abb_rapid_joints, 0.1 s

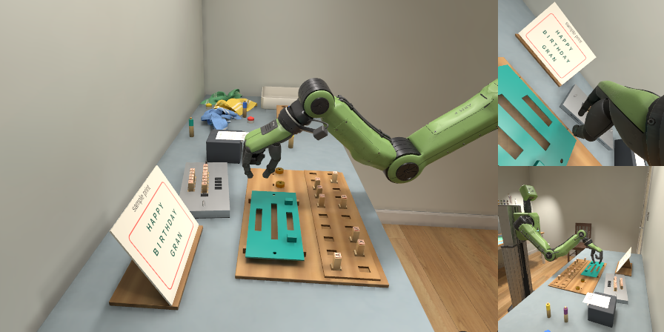R joints 43 16 87 -91 -2, 659 -320 111, 0 -22 -97, 99 -16 4, 11, tips 15 29 124, 15 65 126, 6 43 74, -10 40 66. Torso joints 616. Base. Camera 885 398 482, -25 -87 -42, -97 26 3
MoveAbsJ [43.0,15.9,87.2,-91.4,-1.8], vmax, fine, tool0;
g_MoveTo 10.7;
Set_thumb [14.7,28.7,124.0];
Set_index [15.2,65.5,125.7];
Set_middle [6.2,43.4,73.9];
Set_ring [-9.9,40.5,66.0];
Set_torso [616.2];
Set_base [0.0,0.0,0.0];

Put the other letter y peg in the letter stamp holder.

MoveAbsJ [42.8,16.1,88.0,-91.8,-1.7], vmax, fine, tool0;
g_MoveTo 10.0;
Set_thumb [14.8,28.8,124.0];
Set_index [14.5,65.0,125.6];
Set_middle [6.1,43.6,74.1];
Set_ring [-9.8,40.5,65.5];
Set_base [-33.0,0.4,-1.6];
